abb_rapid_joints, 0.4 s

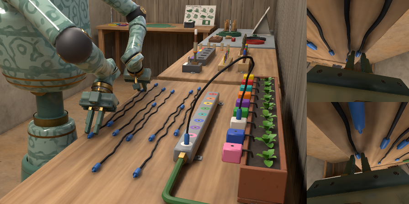R joints 56 15 -114 100 107 -140 64, 252 -169 20, 2 -65 -76, 100 3 1, 18. L joints 44 52 -101 114 79 -130 38, 235 367 18, -3 65 -76, -100 -4 0, 18. Torso joints 471. Base. Camera 750 -1151 439, -28 92 -29, 96 29 0
T_ROB_R: MoveAbsJ [56.3,14.6,-113.9,99.6,107.2,-140.1,63.6], vmax, fine, tool0;
T_ROB_R: g_MoveTo 18.4;
T_ROB_L: MoveAbsJ [44.0,51.8,-100.6,113.7,78.6,-129.7,38.2], vmax, fine, tool0;
T_ROB_L: g_MoveTo 18.4;
Set_torso [470.7];
Set_base [0.0,0.0,0.0];

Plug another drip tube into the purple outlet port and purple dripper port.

T_ROB_R: MoveAbsJ [55.3,14.7,-113.2,98.9,106.3,-140.5,63.2], vmax, fine, tool0;
T_ROB_L: MoveAbsJ [43.8,51.4,-100.6,113.1,77.8,-129.0,37.7], vmax, fine, tool0;
Set_base [0.0,0.1,0.0];
